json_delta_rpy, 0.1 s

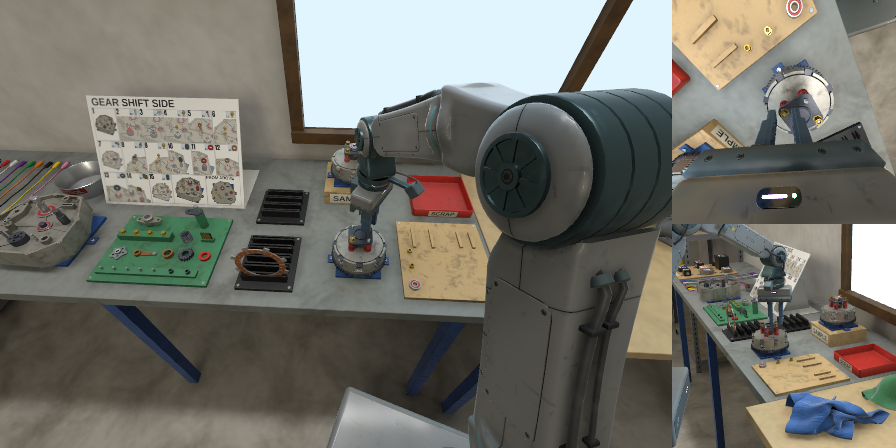R 474 275 117, 1 0 -100, -98 19 0, 21. Base. Head 21 46. Camera -1 179 617, 65 24 -72, 35 -94 0

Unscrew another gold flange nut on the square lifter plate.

{"arm": {"position": {"x": -0.3, "y": 0.1, "z": -0.5}}}
